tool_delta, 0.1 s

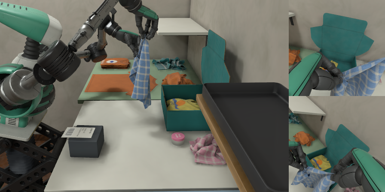R 4 200 1079, -1 97 24, 86 -11 50, 0, tips 15 37 125, 21 51 126, 5 50 126, -13 47 122, -28 48 109. L -30 301 1183, 32 71 -63, -89 0 -45, 0, tips 15 -41 125, 22 -52 126, 7 -50 126, -12 -47 122, -28 -49 110. Base. Camera 1418, 0 40 92, 100 0 0

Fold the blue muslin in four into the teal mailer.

R500500500t506543477i497475488m500488493r500500500l500501500 L497500502501501500500t502482491i499507496m498499497r499489501l499495500 B500500500
